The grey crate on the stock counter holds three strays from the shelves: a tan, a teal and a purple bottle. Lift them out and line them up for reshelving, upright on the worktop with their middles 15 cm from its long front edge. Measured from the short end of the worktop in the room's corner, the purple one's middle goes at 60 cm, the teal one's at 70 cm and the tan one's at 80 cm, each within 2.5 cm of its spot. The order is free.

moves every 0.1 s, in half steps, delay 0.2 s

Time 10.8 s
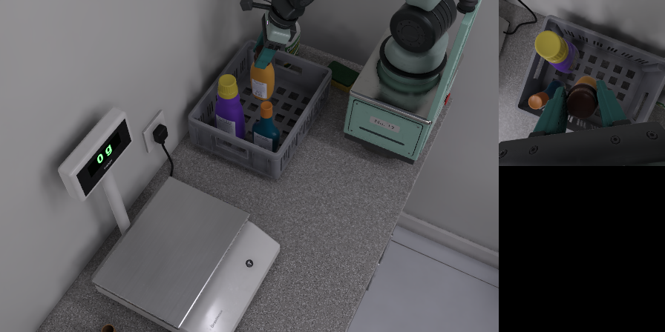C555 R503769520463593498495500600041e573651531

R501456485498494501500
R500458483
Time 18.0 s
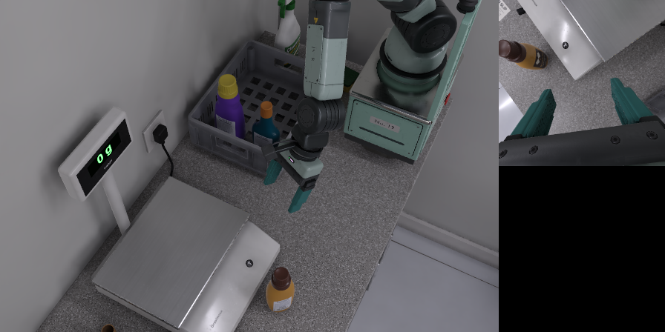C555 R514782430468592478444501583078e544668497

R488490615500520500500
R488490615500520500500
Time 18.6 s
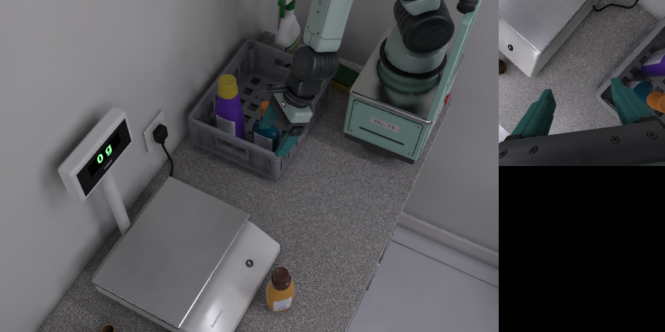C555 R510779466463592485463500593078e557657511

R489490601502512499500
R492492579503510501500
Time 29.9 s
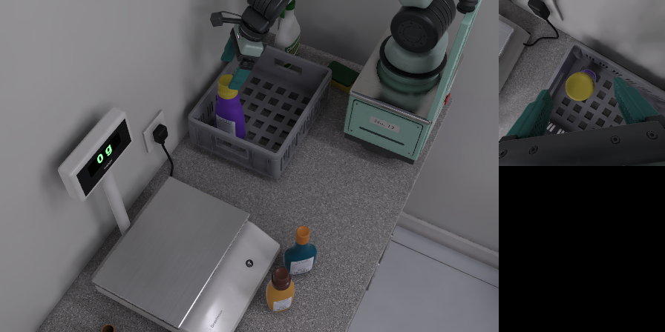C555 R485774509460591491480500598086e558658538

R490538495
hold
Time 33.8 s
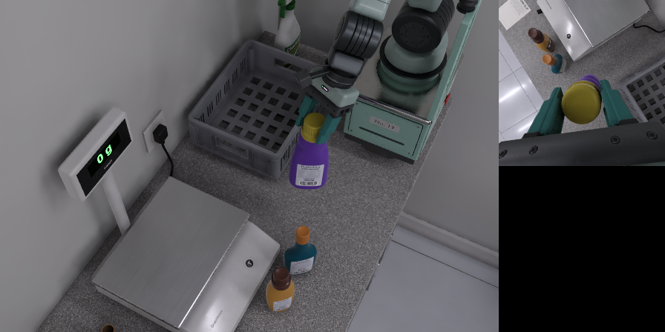C555 R530747440468591474436499577051e578649519

R523580458500488500500e437528442
R510598473500488500500e446530432
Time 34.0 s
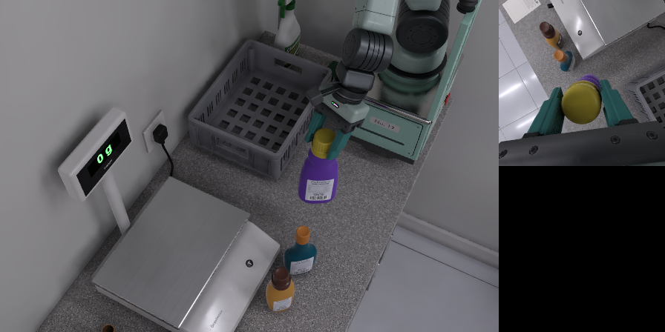C555 R535752434470592473433500574051e571651516

R502606487e449536427
R500602494e452538430
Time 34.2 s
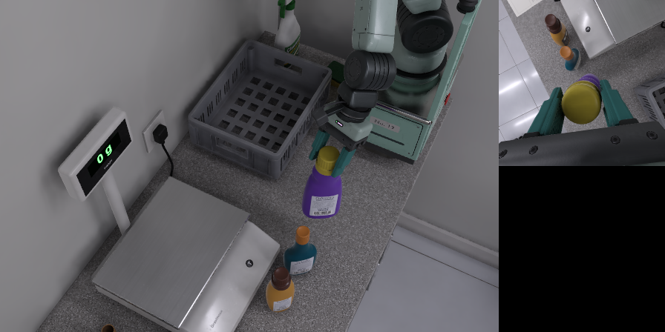C555 R537761430471591472430500571051e564654510

R500582500
R501554502
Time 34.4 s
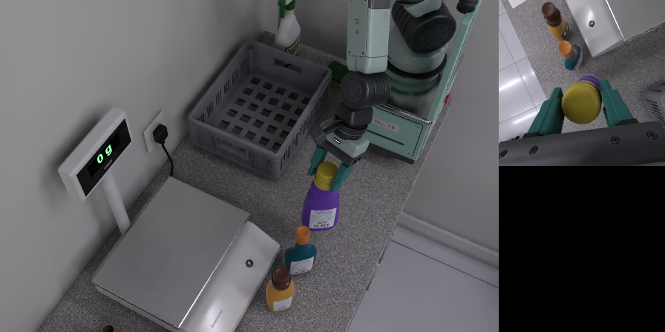C555 R536773428472591471428500569051e558658502

R501524502
hold
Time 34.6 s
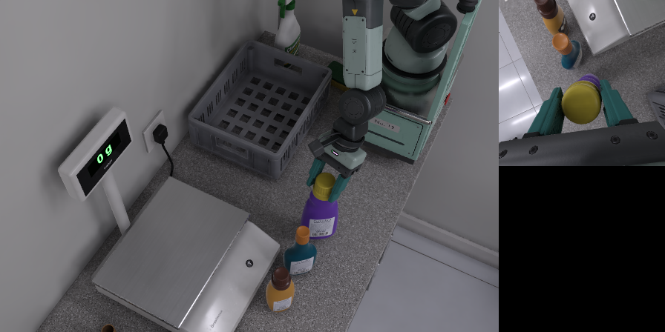C555 R537781428472591471428500569051e554662496

hold
hold
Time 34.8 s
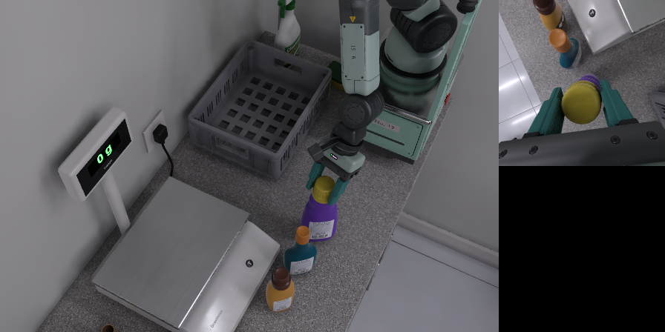C555 R537783428472592471428500569051e551664494

hold
R498512501
R498524501
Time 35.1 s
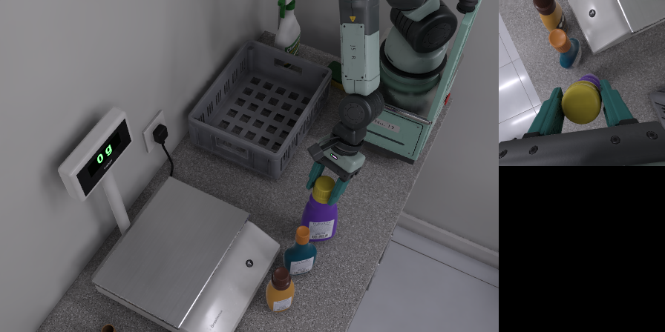C555 R537783428472592471428500569051e551663494

R498526501
R498516501
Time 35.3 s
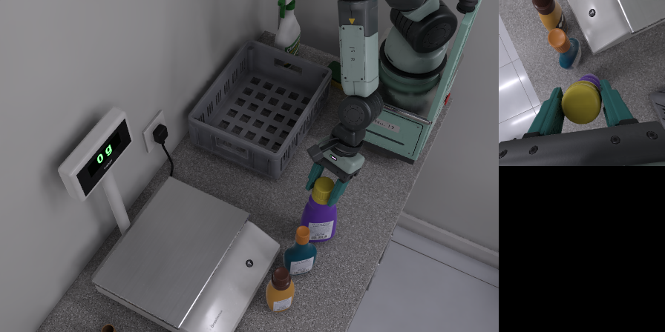C555 R536785428472591471428500569051e551664493

R500508500
hold
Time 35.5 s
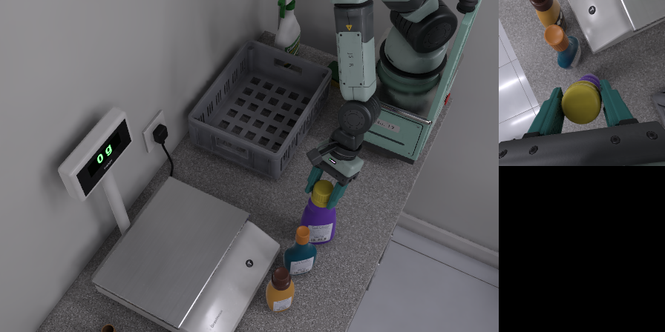C555 R536787428472592471428500569051e548666492

hold
hold
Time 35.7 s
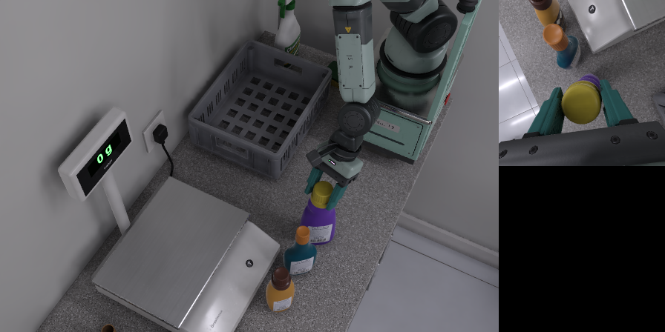C555 R536788428472591471428500569051e548667491

R500502500500500500535
hold
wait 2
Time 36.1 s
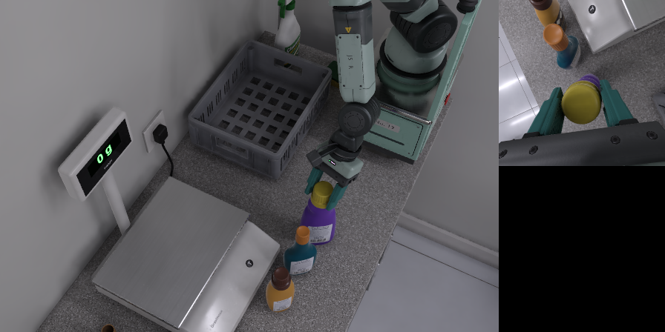C555 R536788428472591471428500569051e548667491

hold
hold
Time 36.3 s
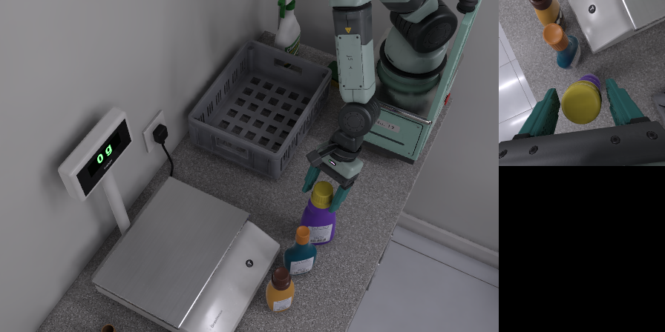C555 R536788428472591471428500569073e547667491

hold
hold
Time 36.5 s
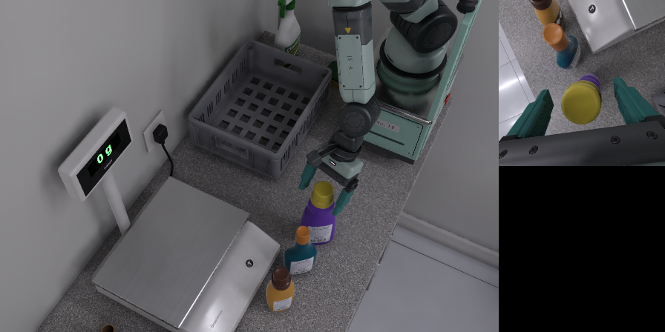C555 R536788428472591471428500569086e547667491

R501490504
R507472508
R511448513
R517426517
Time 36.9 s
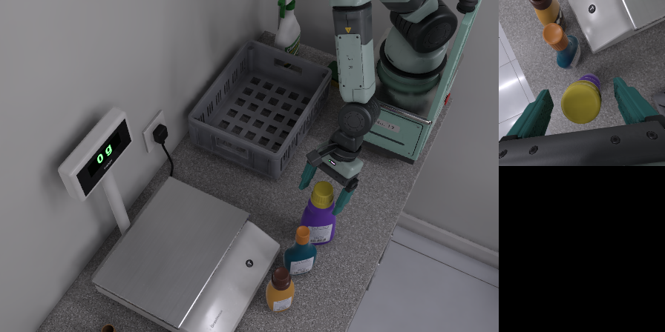C555 R536787428472592471428500569086e548667492

R520414520
R520412520
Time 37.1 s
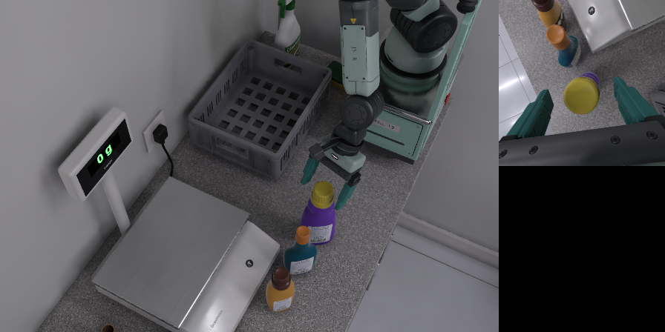C555 R537782430472591471428500569086e553663494

R519422517
R515440514
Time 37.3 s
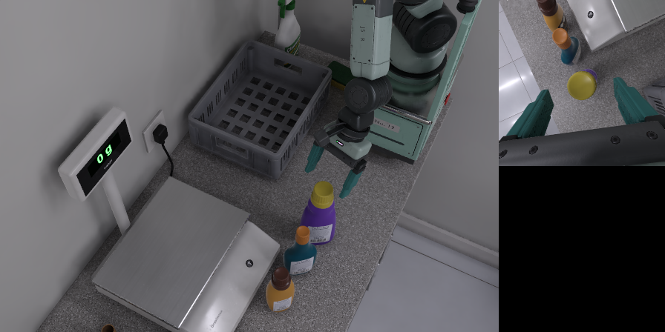C555 R539773432472591471428500569086e561656500

R510464509
hold
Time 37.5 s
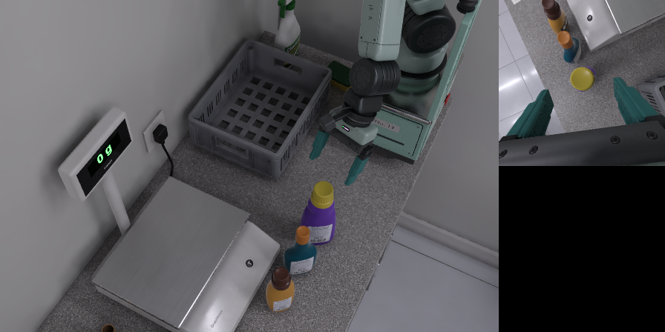C555 R541764434471591471428500569086e569652507

hold
R500500500
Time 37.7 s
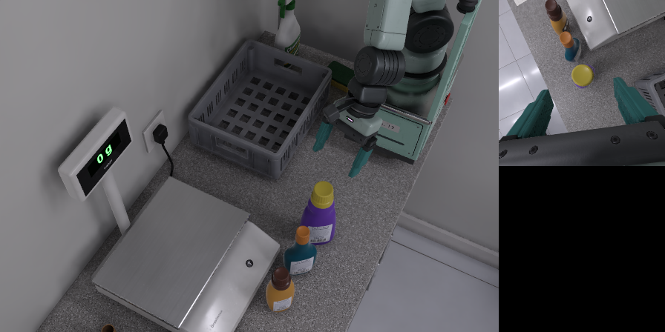C555 R542760435471591471428500569086e573651510

hold
hold
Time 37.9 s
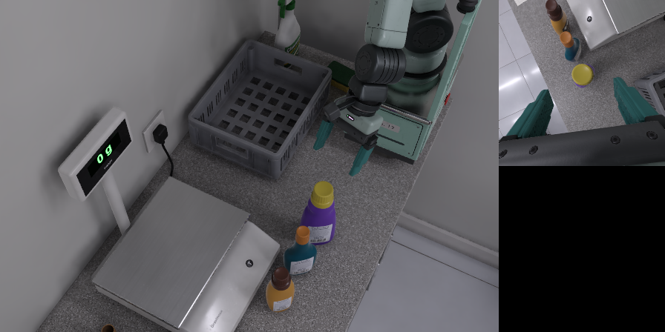C555 R543760435472591471428500569086e574650510

hold
hold
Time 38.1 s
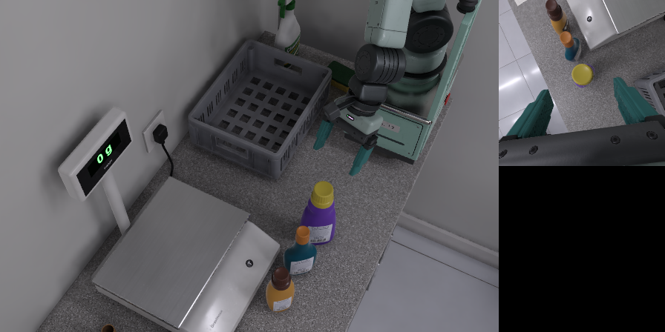C555 R542760435472591471428500569086e574650510

hold
hold
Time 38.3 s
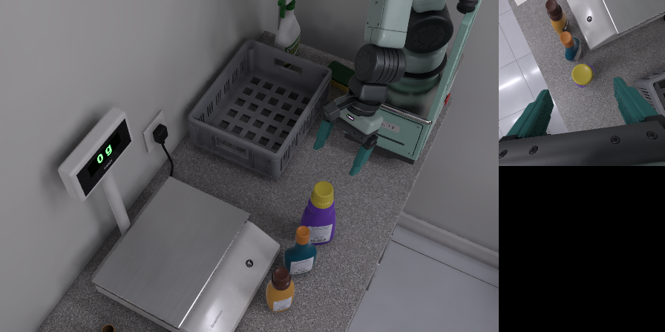C555 R542760435472591471428500569086e574650510

hold
hold
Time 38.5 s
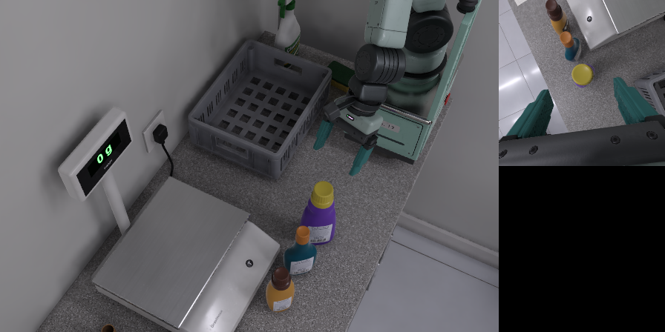C555 R542760435472591471428500569086e574650510

hold
hold
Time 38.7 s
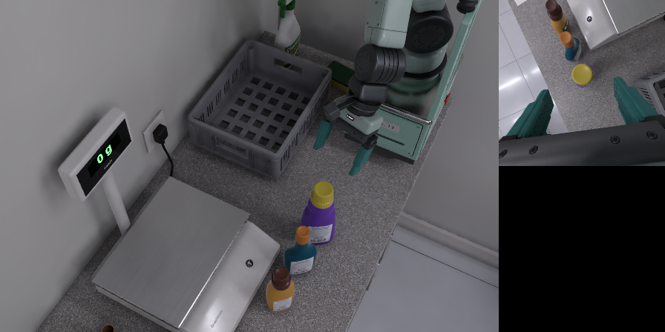C555 R542760435472591471428500569086e574650510

done
